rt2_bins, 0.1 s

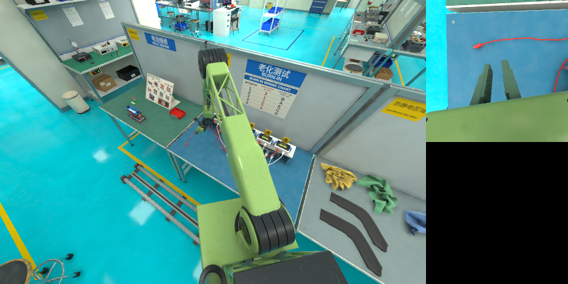R 881 181 132, 23 44 -87, 89 -46 0, 21. Base. Head -10 52. Camera 14 182 1088, 61 -11 -79, -17 -99 0

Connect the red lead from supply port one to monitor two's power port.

0 127 140 125 127 128 149 204 128 128 128 128 128
